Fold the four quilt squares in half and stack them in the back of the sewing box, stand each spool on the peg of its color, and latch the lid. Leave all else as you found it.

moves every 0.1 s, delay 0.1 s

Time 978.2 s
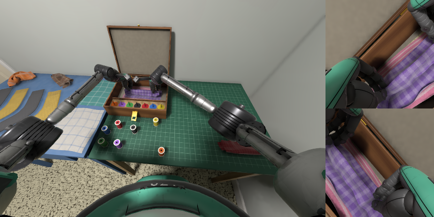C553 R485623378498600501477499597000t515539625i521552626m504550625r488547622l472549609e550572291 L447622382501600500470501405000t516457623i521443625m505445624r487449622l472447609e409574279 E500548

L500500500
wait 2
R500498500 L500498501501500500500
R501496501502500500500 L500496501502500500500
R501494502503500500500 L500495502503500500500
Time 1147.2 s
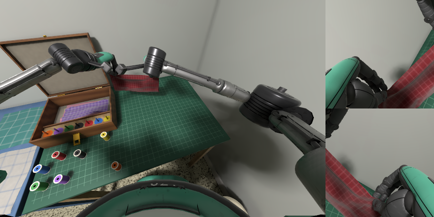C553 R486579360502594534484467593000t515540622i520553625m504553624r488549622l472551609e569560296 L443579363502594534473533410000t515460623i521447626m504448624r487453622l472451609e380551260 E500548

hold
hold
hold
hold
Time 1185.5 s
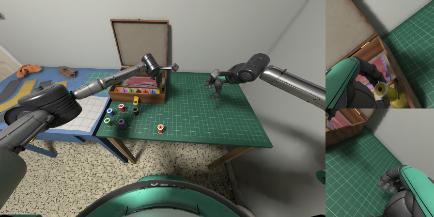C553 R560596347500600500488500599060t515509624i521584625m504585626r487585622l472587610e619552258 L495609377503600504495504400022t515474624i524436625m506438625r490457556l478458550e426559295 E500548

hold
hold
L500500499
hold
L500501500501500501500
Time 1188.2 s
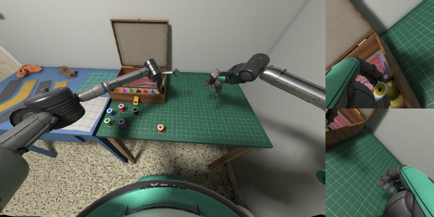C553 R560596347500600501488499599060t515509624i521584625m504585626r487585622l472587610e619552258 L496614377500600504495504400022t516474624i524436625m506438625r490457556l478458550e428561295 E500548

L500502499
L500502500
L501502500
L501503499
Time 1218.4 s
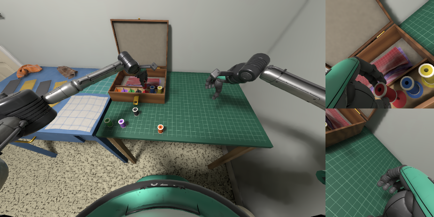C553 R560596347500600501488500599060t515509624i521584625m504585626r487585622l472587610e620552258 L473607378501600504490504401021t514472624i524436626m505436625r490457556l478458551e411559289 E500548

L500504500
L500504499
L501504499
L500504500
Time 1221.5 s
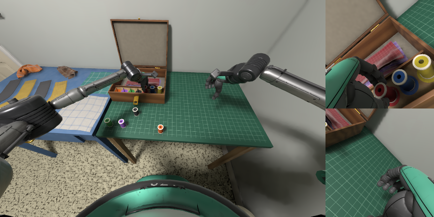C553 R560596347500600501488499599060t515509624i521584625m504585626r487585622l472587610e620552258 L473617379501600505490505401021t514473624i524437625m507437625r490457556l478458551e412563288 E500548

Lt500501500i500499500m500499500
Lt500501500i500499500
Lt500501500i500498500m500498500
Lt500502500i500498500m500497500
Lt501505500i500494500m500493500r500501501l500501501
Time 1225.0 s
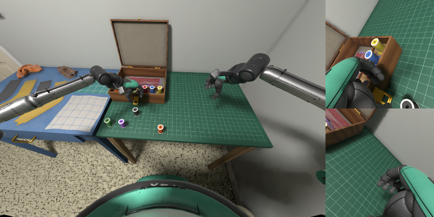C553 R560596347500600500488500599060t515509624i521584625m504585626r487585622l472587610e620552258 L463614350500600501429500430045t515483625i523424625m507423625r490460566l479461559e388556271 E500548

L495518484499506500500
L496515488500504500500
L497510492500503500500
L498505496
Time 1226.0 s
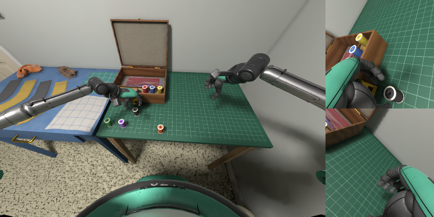C553 R560596347500600501488499599060t515509624i521584625m504585626r487585622l472587610e620552258 L461621344500600500424500435045t515483625i523424625m507423625r490460566l479461559e386558267 E500548

L500508499
L500510499
L500511499
L500510500
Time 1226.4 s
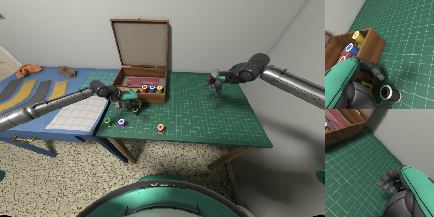C553 R560596347500600501488499599060t515509624i521584625m504585626r487585622l472587610e620552258 L461625343500600500424500435045t515483625i523424625m507423625r490460566l479461559e387559267 E500548

L500509500
L500507500
L500504500
L500502500
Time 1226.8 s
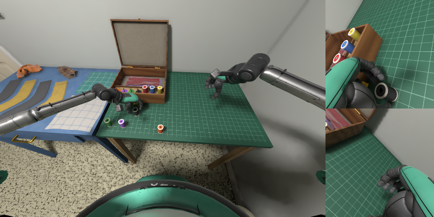C553 R560596347500600501488499599060t515509624i521584625m504585626r487585622l472587610e620552258 L461628343500600500424500435045t515483625i523424625m507423625r490460566l479461559e387560267 E500548

hold
hold
hold
Lt500493500i500505500m500505500
hold
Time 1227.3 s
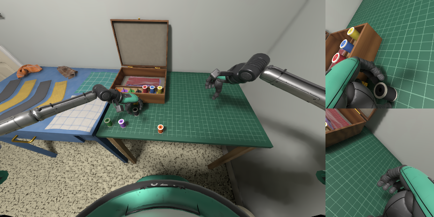C553 R560596347500600501488499599060t515509624i521584625m504585626r487585622l472587610e620552258 L461629343500600500424500435043t515482625i523425625m507424625r490460566l479461559e387560267 E500548

Lt500493500i500505500m500505500
Lt500494500i500505500m500505500
Lt500495500i500505500m500505500
Lt500495500i500505500m500505500
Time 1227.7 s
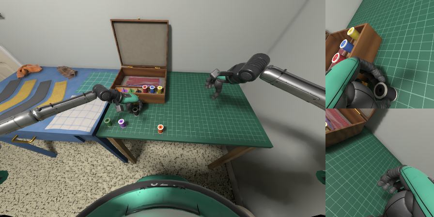C553 R560596347500600501488499599060t515509624i521584625m504585626r487585622l472587610e620552258 L461629343500600500424500435027t515474625i523432625m507431625r490460566l479461559e387560267 E500548

Lt500495500i500505500m500505500
Lt500500499i500501500m500505500
Lt501495498i500502499m500501499
Lt501487496i499505498m500504498r500500498l500500499
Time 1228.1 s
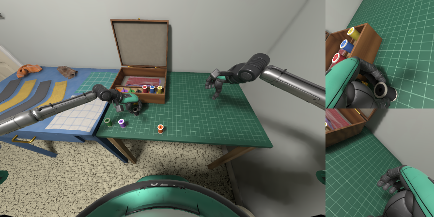C553 R560596347500600501488499599060t515509624i521584625m504585626r487585622l472587610e620552258 L461629343500600500424500435024t515474625i524433626m507435626r490460566l479461559e387560267 E500548

Lt502479494i499509497m499506497r500500497l501500497
Lt502478494i499511498m499509497
Lt502480494i499511497r500500497l501499497
Lr500500497
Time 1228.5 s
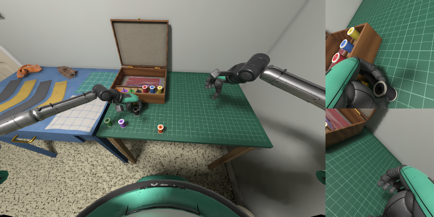C553 R560596347500600501488499599060t515509624i521584625m504585626r487585622l472587610e620552258 L461629343500600500424500435021t515470624i524433626m506435625r490460563l479461557e387560267 E500548

Lm500509496l500500498
Lr500500497l500500498
hold
Lr500499497l500499498
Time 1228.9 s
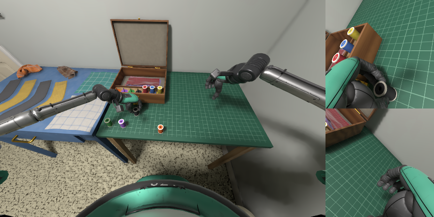C553 R560596347500600501488500599060t515509624i521584625m504585626r487585622l472587610e620552258 L461629343500600500424500435021t515471624i524434625m506435625r490460559l479460554e387560267 E500548

hold
L500497500
L500493500i498511497r499499499l500499498
L500487500
L500482499
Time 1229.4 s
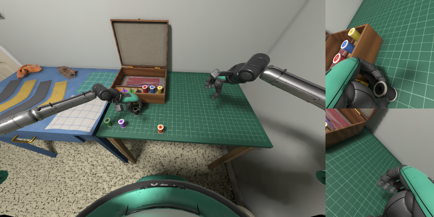C553 R560596347500600500488500599060t515509624i521584625m504585626r487585622l472587610e620552258 L461627343500600500424500435021t515471624i524434625m506435625r490459557l478459551e387560267 E500548

L500477501500499500500r500499499
L500473503500496500500
L500471507500493499500e498489503
L500472511500492499500
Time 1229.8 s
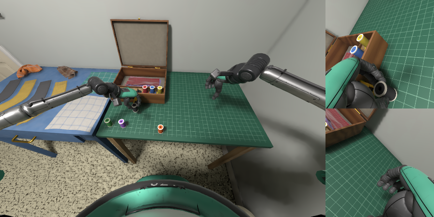C553 R560596347500600501488499599060t515509624i521584625m504585626r487585622l472587610e620552258 L461617344500600500427500432021t515471624i524434625m506435625r490458556l478458551e386556267 E500548

L500476515500491500500
L500481516500489500500
L500485517501488500500
L500489517501487500500
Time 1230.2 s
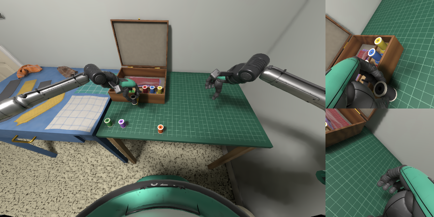C553 R560596347500600500488500599060t515509624i521584625m504585626r487585622l472587610e619552258 L461607351501600501438501422021t515471624i524434625m506435625r490458556l478458551e387554270 E500548

L500492518501486499500
L500493518501486499500
L500495518501486500500
L500498518501486500500
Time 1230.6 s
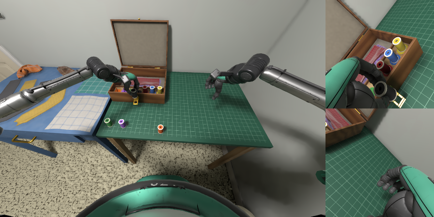C553 R560596347500600501488499599060t515509624i521584625m504585626r487585622l472587610e620552258 L461604359502600502455502411021t515471624i524434625m506435625r490458556l478458551e391555275 E500548

L500499518501486499500
L499500517501486499500
L500501517501487500500
L500502519500488500500
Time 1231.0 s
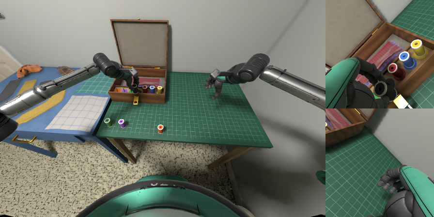C553 R560596347500600501488499599060t515509624i521584625m504585626r487585622l472587610e619552258 L461604367502600503475504403021t515471624i524434625m506435625r490458556l478458551e396557279 E500548

L500503520500490500500
L500506520501493500500e513500512
L500506518501496500500
L499504514501497500500
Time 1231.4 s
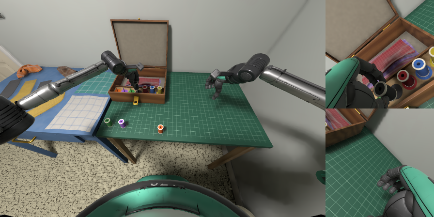C553 R560596346500600500488500599060t515509624i521584625m504585626r487585622l472587610e619552258 L461605375502600503488504401021t515471624i524434625m506435625r490458556l478458551e402557284 E500548

L500503508
L500501503
hold
hold
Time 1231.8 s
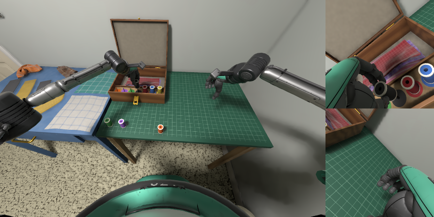C553 R560596346500600501488500599060t515509624i521584625m504585626r487585622l472587610e620552258 L461606379502600504490504401021t515471624i524434625m506435625r490458556l478458551e403557285 E500548

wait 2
L500500500
L500501500
L500502500
L500502500
L500503500
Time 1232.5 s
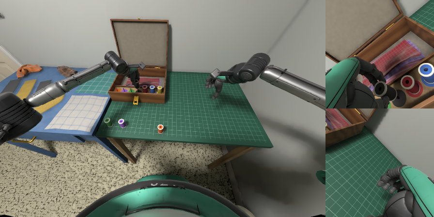C553 R560596346500600500488500599060t515509624i521584625m504585626r487585622l472587610e620552258 L461607379502600504490504401021t515471624i524434625m506435625r490458556l478458551e404558285 E500548

L500503500
L499504500t502481494i498512496m500508497r500499500
L500504500
L500504500
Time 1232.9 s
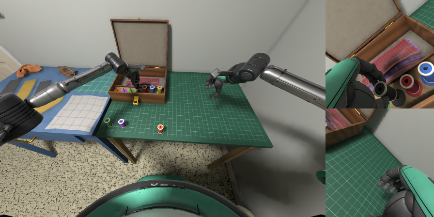C553 R560596346500600501488500599060t515509624i521584625m504585626r487585622l472587610e620552258 L461609379502600504490504401021t515471624i523434625m507435625r490457556l478458551e404558285 E500548

L500503500
L500503500
L500503500
L500504500
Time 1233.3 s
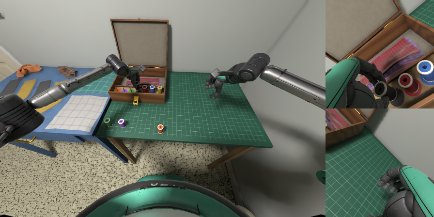C553 R560596346500600501488499599060t515509624i521584625m504585626r487585622l472587610e620552258 L461611379502600504490504401021t515471624i523434625m507435625r490457556l478458551e404559285 E500548

L500504500
L500504500
L500504500
L500504500
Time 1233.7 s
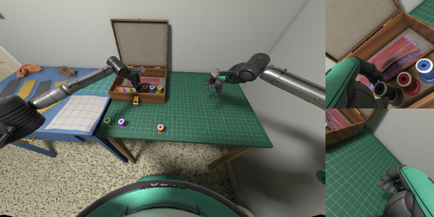C553 R560596346500600501488499599060t515509624i521584625m504585626r487585622l472587610e620552258 L461613379502600504490504401021t515471624i523434625m507435625r490457556l478458551e404560285 E500548

L500504500
L500504500
L500504500
L500504500
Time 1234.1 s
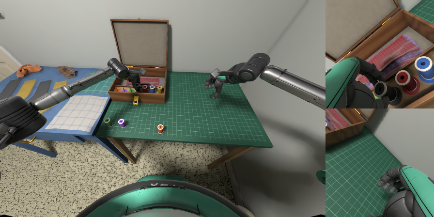C553 R560596346500600501488499599060t515509624i521584625m504585626r487585622l472587610e620552258 L461614379502600504490504401021t515471624i523434625m507435625r490457556l478458551e405561285 E500548

L500504500
L500503500
L500503500
L500504500
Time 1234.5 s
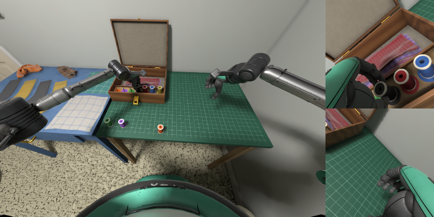C553 R560596346500600501488499599060t515509624i521584625m504585626r487585622l472587610e620552258 L461616379502600504490504401021t515471624i523434625m507435625r490457556l478458551e405561285 E500548

L500504500
L500503500
hold
L500500500
hold
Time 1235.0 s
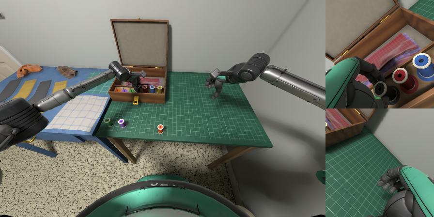C553 R560596347500600501488499599060t515509624i521584625m504585626r487585622l472587610e620552258 L461617379502600504490504401021t515471624i523434625m507435625r490457556l478458551e405562285 E500548

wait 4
Lt501488497i499507498m500505498
Lt500498500i500501500m500501500
Lt500501500i500499500m500499500
L500500500t500501500i500498500m500498500
Lt500502500i500498500m500498500
Lt500502500i500498500m500497500
Lt500507500i500495500m500494500r500501502l500501502
Li500496500r500503504l500501503
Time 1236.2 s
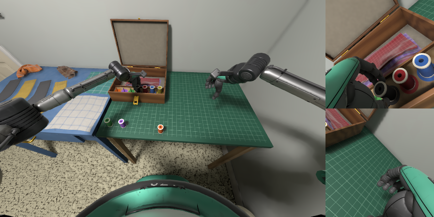C553 R560596346500600500488500599060t515509624i521584625m504585626r487585622l472587610e620552258 L461617379502600504490504401028t514475625i524431625m507431625r490457556l478458551e405562284 E500548

Lt501504500r500503505l501502506
Lr500501506l500501504
Lr500500504l500500502
Lr500499503l500500502
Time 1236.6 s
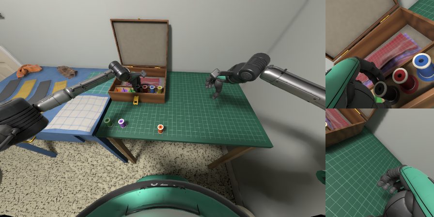C553 R560596346500600501488499599060t515509624i521584625m504585626r487585622l472587610e620552258 L461617379502600504490504401037t515480625i524427625m507427625r490460563l478460556e405562284 E500548

Lr500500502
Lr500500502
Ll500500501
Ll500500501
hold
L500498500t500504500i500496500m500496500
L500492500l501501501
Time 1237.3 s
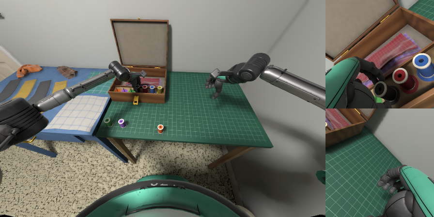C553 R560596346500600500488500599060t515509624i521584625m504585626r487585622l472587610e620552258 L461617379502600504490504401039t515480625i524426625m507426625r490460566l478460559e405561284 E500548

L500486499
L499483498500501500500
L496482493500502500500
L489483483499503500500
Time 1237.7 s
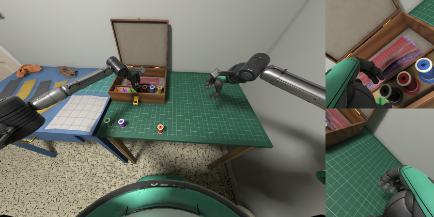C553 R560596346500600500488500599060t515509624i521584625m504585626r487585622l472587610e619552258 L460610378502600504488505401045t515483625i524423625m507423625r490460566l479461560e403559284 E500548

L484488476499505500500
L482496473499505501500
L482501473499505501500
L483505473499505500500
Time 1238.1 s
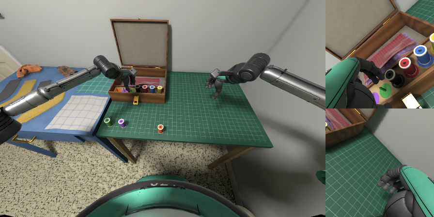C553 R560596347500600501488499599060t515509624i521584625m504585626r487585622l472587610e620552258 L453607367501600503481504402045t515483625i524423625m507423625r490460566l479461560e392557275 E500548

L483506473499505500500
L483507473499505500500
L482507473499505500500
L482507473498505501500e483488477
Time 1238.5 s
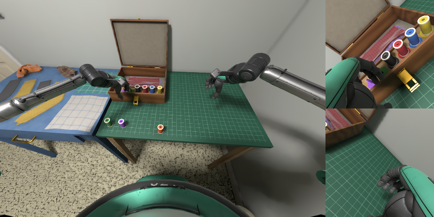C553 R560596346500600500488500599060t515509624i521584625m504585626r487585622l472587610e620552258 L446610356501600503475503403045t515483625i524423625m507423625r490460566l479461560e385555267 E500548

L483507474499504501500e484487477
L483507474499503500500
L483508473499503500500
L483508474499504500500
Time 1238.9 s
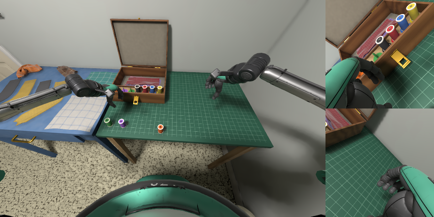C553 R560596346500600500488500599060t515509624i521584625m504585626r487585622l472587610e620552258 L437613343501600502469502405045t515483625i524423625m507423625r490460566l479461560e377549254 E500548

L483509474499504500500
L484509474499503500500
L484509475499503500500
L486508478499503500500
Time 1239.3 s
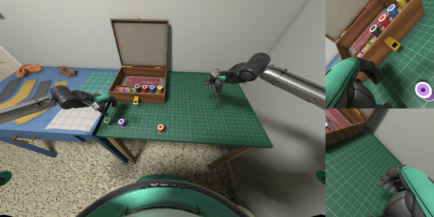C553 R560595346500600501488499599060t515509624i521584625m504585626r487585622l472587610e620552258 L430618332500600501464501407045t515483625i524423625m507423625r490460566l479461560e373543243 E500548

L488507482499502500500
L491506486499502501500
L495504491
hold
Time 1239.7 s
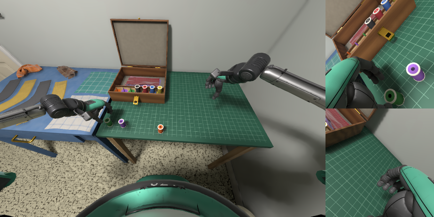C553 R560595346500600501488499599060t515509624i521584625m504585626r487585622l472587610e620552258 L426620326500600500461500408045t515483625i524423625m507423625r490460566l479461560e372540238 E500548

L499500499
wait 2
L500501500
L500504500
L500506499501500499500
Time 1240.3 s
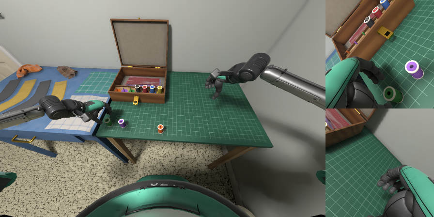C553 R560595346500600501488499599060t515509624i521584625m504585626r487585622l472587610e620552258 L426621325500600500461500408045t515483625i524423625m507423625r490460566l479461560e372540238 E500548

L500508499
L500510499500500500500
L501511499
L500510500
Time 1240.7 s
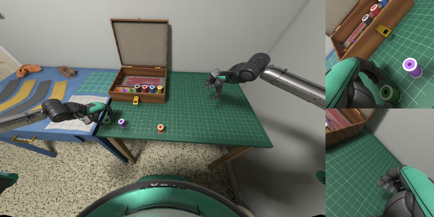C553 R560595346500600501488499599060t515509624i521584625m504585626r487585622l472587610e620552258 L426625325500600500461500408045t515483625i524423625m507423625r490460566l479461560e372541239 E500548

L500509500
L500506500
L500504500
L500502500
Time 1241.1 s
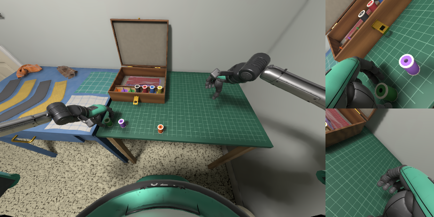C553 R560596346500600501488499599060t515509624i521584625m504585626r487585622l472587610e620552258 L426628325500600500461500408045t515483625i524423625m507423625r490460566l479461560e372543240 E500548

hold
hold
Lt500493500i500505500m500505500
hold
Li500505500
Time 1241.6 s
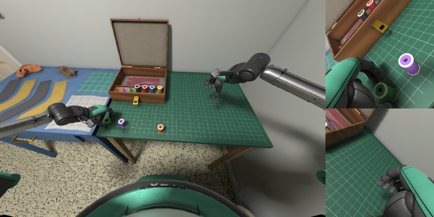C553 R560596346500600501488499599060t515509624i521584625m504585626r487585622l472587610e620552258 L426629325500600500461500408040t515480625i524426625m507426625r490460566l479461560e372543240 E500548

Lt500495500i500505500m500505500
Lt500496500i500505500
Lt500496500i500505500m500505500
Lt500495500i500505500m500505500
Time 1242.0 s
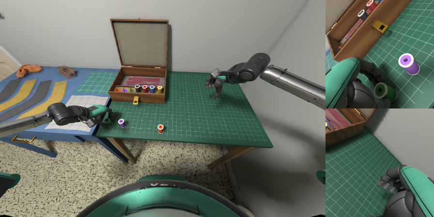C553 R560596346500600501488499599060t515509624i521584625m504585626r487585622l472587610e620552258 L426629325500600500461500408028t515474625i524432625m507431625r490460566l479461560e372543240 E500548

Lt500498500i500505500m500505500
Lt500500499i500500499m500505500
Lt500494498i500502499m499501499
Lt501485496i499505498m499503498r500500498l500499498
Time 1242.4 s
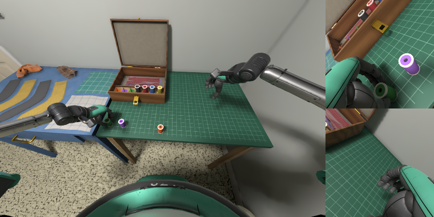C553 R560596346500600501488499599060t515509624i521584625m504585626r487585622l472587610e620552258 L426629325500600500461500408025t515475625i524434625m507436626r490460566l479461560e372543240 E500548

Lt502479494i499509498m499506497r500500497l501500497
Lt502482495l501500497
Lm500508497r500500497l501500497
Li498511497r500500497
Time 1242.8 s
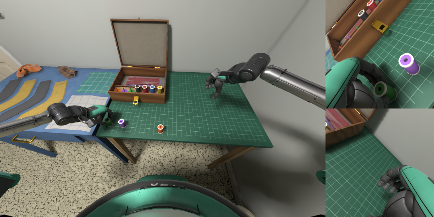C553 R560596346500600501488499599060t515509624i521584625m504585626r487585622l472587610e620552258 L426629325500600500461500408022t515471624i524434625m506435625r490460563l479461557e372543240 E500548

Lt502483495r500500497l500500498
Lt502482495r500500497l500500498
Ll500500498
Lt502481494m500508497r500499497l500499498
L500497500
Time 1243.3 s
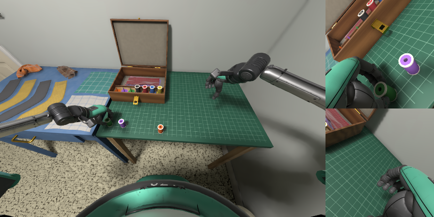C553 R560596346500600501488499599060t515509624i521584625m504585626r487585622l472587610e620552258 L426629325500600500461500408022t515471624i524434625m506435625r491460559l479461553e372543240 E500548

L500493500i498511497l500499499
L500486500r499499499l500499499
L500480499
L501475501
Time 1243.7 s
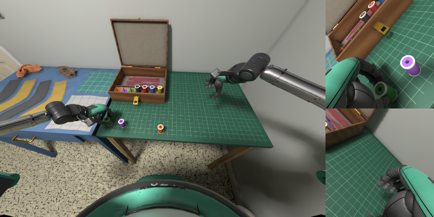C553 R560596346500600500488500599060t515509624i521584625m504585626r487585622l472587610e620552258 L426625325501600500461501408021t515471624i523434625m506435625r490459557l479459552e372541239 E500548

L502471504500498500500r500499499l500499499
L503470508500497500500
L506471512500496500500
L508476516500496500500
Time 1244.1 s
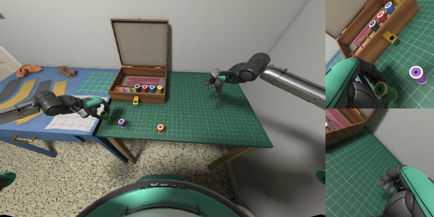C553 R560595346500600501488499599060t515509624i521584625m504585626r487585622l472587610e620552258 L427612328500600501464501407021t515471624i523434625m506435625r490458556l478458551e372538238 E500548

L508484519500496500500
L509489523501496500500
L511492526501496500500
L512493529501495500500
